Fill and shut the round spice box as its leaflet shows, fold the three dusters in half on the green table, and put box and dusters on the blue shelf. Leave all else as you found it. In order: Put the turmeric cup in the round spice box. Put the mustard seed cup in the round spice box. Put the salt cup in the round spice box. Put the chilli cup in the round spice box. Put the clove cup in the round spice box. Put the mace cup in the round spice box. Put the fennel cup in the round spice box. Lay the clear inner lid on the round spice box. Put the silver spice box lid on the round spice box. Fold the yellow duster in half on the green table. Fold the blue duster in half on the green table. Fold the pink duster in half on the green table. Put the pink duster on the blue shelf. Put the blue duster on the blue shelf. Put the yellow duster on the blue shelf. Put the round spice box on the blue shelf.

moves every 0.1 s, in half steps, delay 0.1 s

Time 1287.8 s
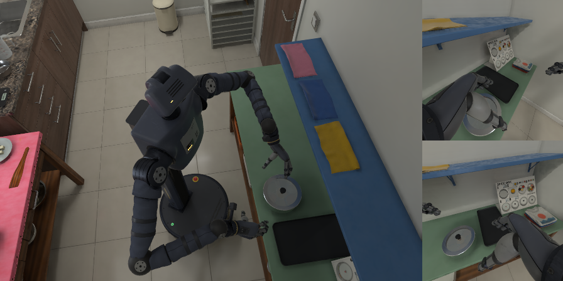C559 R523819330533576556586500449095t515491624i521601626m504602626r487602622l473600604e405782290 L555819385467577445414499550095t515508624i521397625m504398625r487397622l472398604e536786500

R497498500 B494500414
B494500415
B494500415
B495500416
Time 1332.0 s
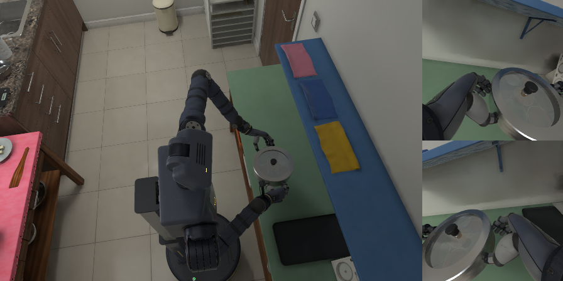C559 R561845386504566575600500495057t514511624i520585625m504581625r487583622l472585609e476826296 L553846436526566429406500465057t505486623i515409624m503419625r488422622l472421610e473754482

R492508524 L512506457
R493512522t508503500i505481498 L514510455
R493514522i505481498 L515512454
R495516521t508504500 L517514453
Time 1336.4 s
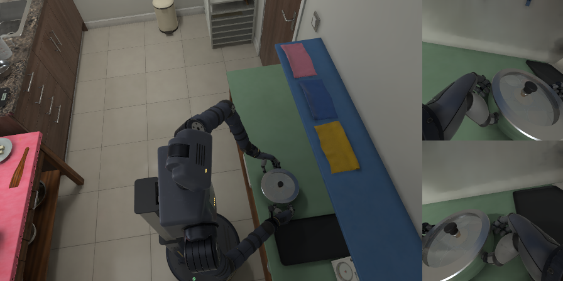C559 R574887371502565576600501496056t516511624i521583625m504581625r487583622l472585609e493825287 L565887422526566430406500465059t505487623i516408624m503418625r488422622l472421610e500786462

Rt506512500
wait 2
R486494532t505513499i501472494 L505502463
R487494525 L503502470
R489496518i501472494 L501500480
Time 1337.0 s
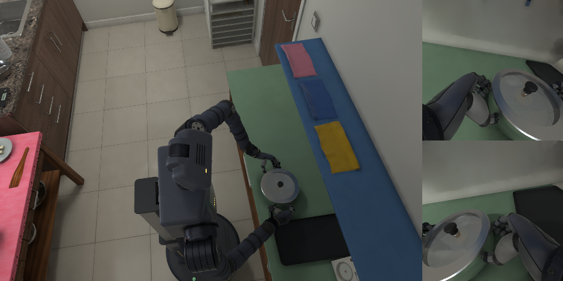C559 R574887371502565576600501496054t515512625i521580625m504581625r487583622l472585609e494825286 L565887422526566429406500466059t506487623i517408624m503418625r488422622l472421610e500786462

R491494511t505509499i502476495m500503500r500502500l500502500 L499500490i503512501
R491494502i502479496 L499500499t509496501i503511501r500498500l500498500
R493494498i501486497m500501500r500501500l500501500 L498498504t509501501i502505500m500496500r500493500l500493500
R497496503t503499500i501497500m500503500r500503500l500502500 L498492510t508505501i502500500m500493500r500491500l501492500
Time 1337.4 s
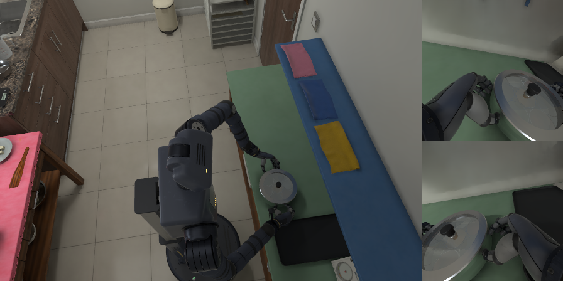C559 R573887369501565576600501498040t518518624i523562622m504584625r487584622l472586609e495825283 L565887423524565428405500468056t508488623i520415625m504419625r487420622l472417610e500786462

Rt502501500i501500501m500498500r500498500l500498500 L498484518t508505501i501499500m500495500l501494499
R500500508t501491501i502510503m500506500r500506500l500505499 L497472530t506508501i501494500m500494500r500493500l501496499
R501504510t499497501i501509502m500497500r500497500l500497500 L494464535i501497500m500497500r500497500l500497499
R499506511t497488501i501517503m500505500r500505500l500505499 L494458532t502506500i500495500m500495500r500495500l499495498
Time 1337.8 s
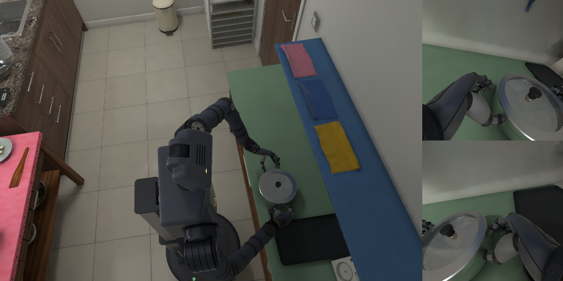C559 R573888370501564577600500499048t519513625i524565624m504586625r487587622l472589609e496824283 L564882429525564428405501468070t516497625i521411625m504411625r487411622l473410609e498782466

R501508513t496489500i501523502m500506500r500506499l500505499 L496454525t499502500
R501510510t497490499i501524500 L499448520l500498500
R501508507t498494499i498518499 L501446513l501501501
R500506503t499496499i496506499 L500446508
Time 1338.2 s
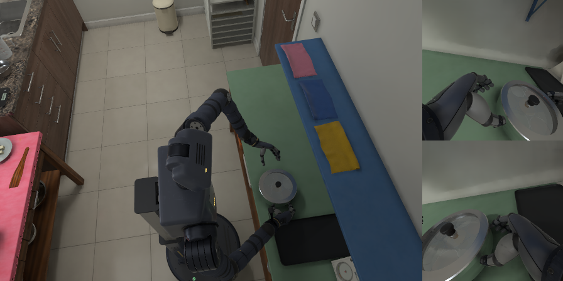C559 R574890372500564577600500499076t515502624i525594626m504592625r487593621l472594608e498824285 L564871433525564428405501468075t516499625i521408625m504408625r487408622l472407608e494773472

R500504503i497498500 L500446508l500499500
L500444508500498500500
Rt501500500i499498500 L501444510
L499446511499500501500
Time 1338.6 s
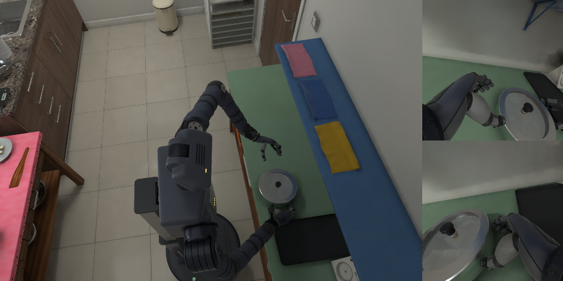C559 R574890372500564577600500499078t514499624i521592625m504592625r487593621l472594608e498824286 L564857435526564428406501467075t516499625i521408625m504408625r487408622l473407608e487764477

Rt502501500 L499448511
L498458507
Rt502502501 L500470503
L501484501
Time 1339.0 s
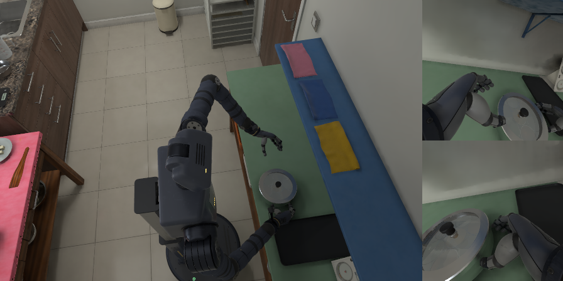C559 R573890372500564577600500499077t514500624i521592625m504592625r487593621l472594608e498824285 L563850437526564428406500467075t516499625i521408625m504408625r487408622l473407608e482759480

Rt502502501
Rt502502500
hold
Rt502503500
L501500499
L503500495501502499500
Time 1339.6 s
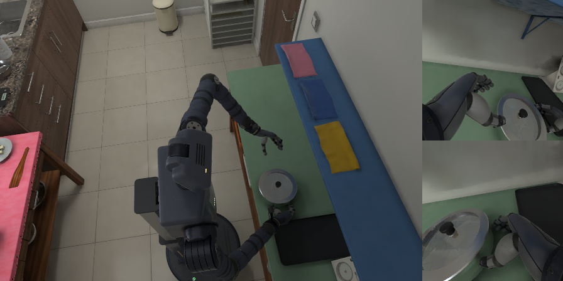C559 R573890372500564577600500499076t515501624i521592625m504592625r487593621l472594608e498824285 L564849437525564428406500467075t516499625i521408625m504408625r487408622l473407608e482758480

L508500485504506499500e499508499
L511500477506508497500
L514500468507510496500
Rt502503501 L519498461509512495500
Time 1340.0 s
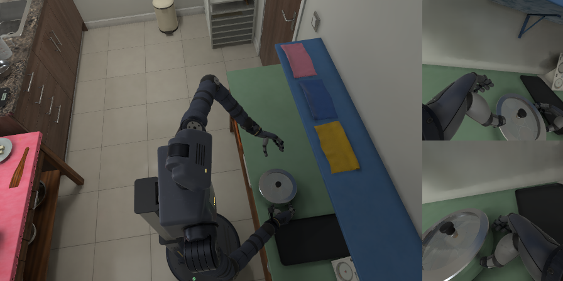C559 R573890372500564577600500499076t515501624i521592625m504592625r487593621l472594608e498824285 L565849433523566429404502471075t516499625i521408625m504408625r487408622l473407608e483760479

L522498456512514495500e515520492
L524498449512516495500e513526491
Rt502504500 L523496442512518492500e515528489
L526494436513520491500e515530487
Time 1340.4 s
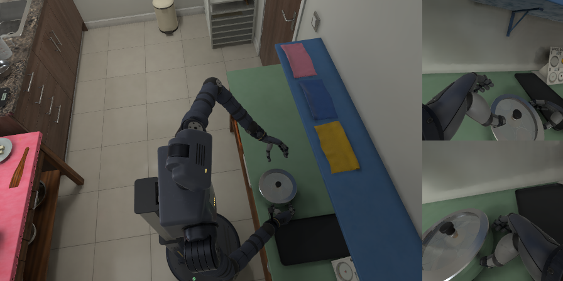C559 R573890372500564577600500499076t515501625i521592625m504592625r487593621l472594608e498824285 L570849423518571432402508483075t516499625i521408625m504408625r487408622l473407608e487765477

L526492433515520489500
L528490432513520488500
L526486431515520487500
Rt503503501 L526482431515520487500
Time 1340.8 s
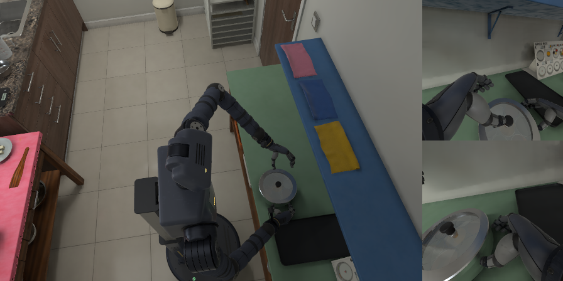C559 R573890372500564577600500499075t515501624i521592625m504592625r487593621l472594608e498824285 L576847408514576437402518499075t516499625i521408625m504408625r487408622l473407608e490773474

L522480435515520487500
L523474439515520484500e504548475
Rt503504500 L523474445517518482500e497556473
L521472454517516482500e495556470
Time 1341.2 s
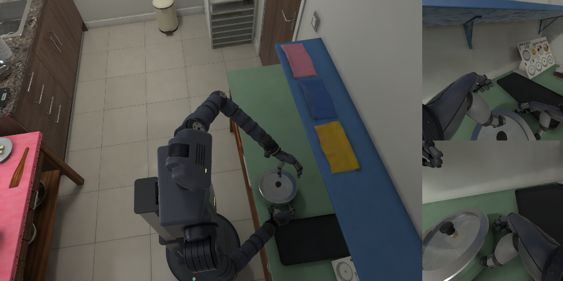C559 R573890372500564577600500499076t515501625i521592625m504592625r487593621l472594608e498824285 L581843394514582444405527517075t516499625i521408625m504408625r487408622l473407608e491783468

L519470467515514484500e490554468
L517472480515512484500e483554467
L513474491515510484500e479556465
L512476505512506487500e475554463
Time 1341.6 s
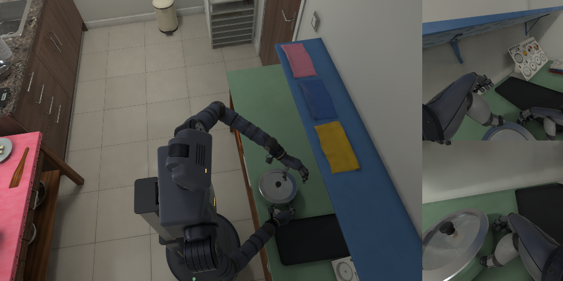C559 R573890372500564577600500499075t515502624i521592625m504592625r487593621l472594608e498824285 L585837388519586453412536530075t516499625i521408625m504408625r487408622l473407608e488795461

L515480516505498493500e472554460
Rt503503501 L516486526493488504500e474552456
L514494536482480510500e471552453
L507502547477476513500e467548451
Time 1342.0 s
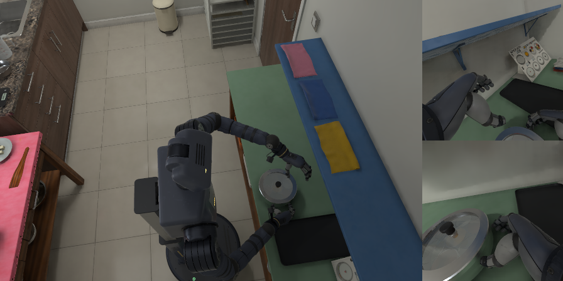C559 R573890372500564577600500499075t515502624i521592625m504592625r487593621l472594608e498824285 L588833392522586454411537526075t516499625i521408625m504408625r487408622l473407608e482806452

L499510552476476516500e464544451
L490516558476478516500e463540453
L481524560478478517500e460536452
L474530561479478516500e460532452
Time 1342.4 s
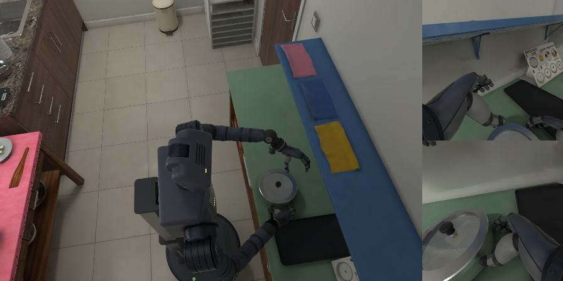C559 R573890372500564577600500499075t515502625i521592625m504592625r487593621l472594608e498824285 L587835404522579442404529504075t516499625i521408625m504408625r487408622l473407608e474815442

Rt502502500 L467534562481478515500e460526455
L461536559481480515500e461522460
L457536554482482516500e464518463
L453538550484482515500e465516464
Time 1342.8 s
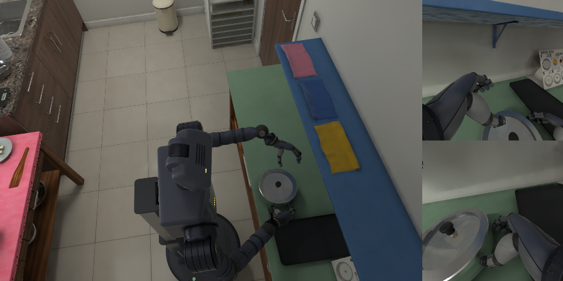C559 R573890372500564577600500499075t515502624i521592625m504592625r487593621l472594608e498824285 L579842416523572435403517485075t516499625i521408625m504408625r487408622l473407608e465820433

L455536546485484513500e468512467
L457532539487486512500e472510472
L460528533490488509500e476508476
L463526528491490508500e478506479
